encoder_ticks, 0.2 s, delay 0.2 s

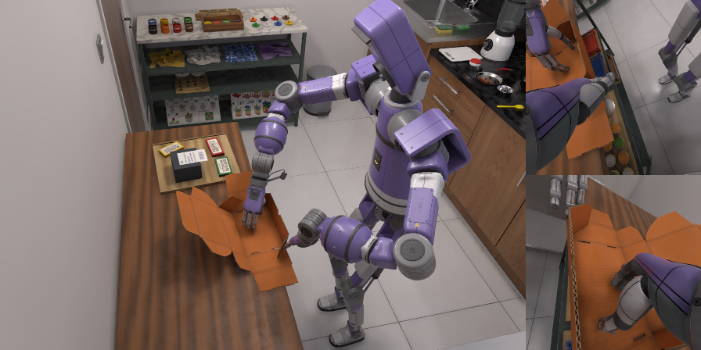R joints 78 32 -102 88 66 -33 6, 453 -33 859, -3 -5 -100, 52 85 -6, 60, tips 15 9 125, 21 85 125, 4 84 125, -12 85 121. L joints 63 61 -78 114 72 -65 -26, 335 223 907, -9 38 -92, -20 90 39, 30, tips 55 -104 75, 27 -144 96, 4 -153 102, -16 -144 99. Torso joints 527. Base. Camera 668 978 2030, -17 -72 -67, -98 20 2
2930,2416,889,3047,2799,1678,2117,60,15,9,125,21,85,125,4,84,125,-12,85,121,2765,2747,1161,3342,2863,1306,1750,30,55,-104,75,27,-144,96,4,-153,102,-16,-144,99,527,0,0,2048

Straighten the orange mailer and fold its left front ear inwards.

2929,2410,883,3036,2809,1669,2109,61,15,9,125,20,87,126,5,85,126,-12,85,121,2819,2597,1165,3227,2869,1227,1716,30,56,-103,75,27,-146,95,4,-153,102,-18,-146,95,526,0,0,2048
